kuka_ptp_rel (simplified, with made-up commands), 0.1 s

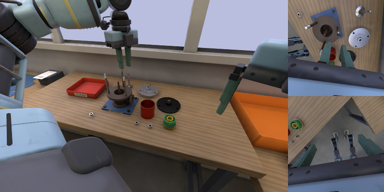R joints 153 9 -84 87 120 -101 82, 432 17 207, 0 0 -100, 0 -100 0, 110. L joints 5 119 46 93 116 -102 113, 465 441 188, 0 0 -100, 100 0 0, 25. Torso joints 319. Camera 203 63 356, 57 58 -58, 71 -70 0

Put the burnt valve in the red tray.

L: PTP_REL {A1 0.92, A2 -2.44, A3 0.40, A4 2.66, A5 -0.93, A6 -1.04, A7 1.26}
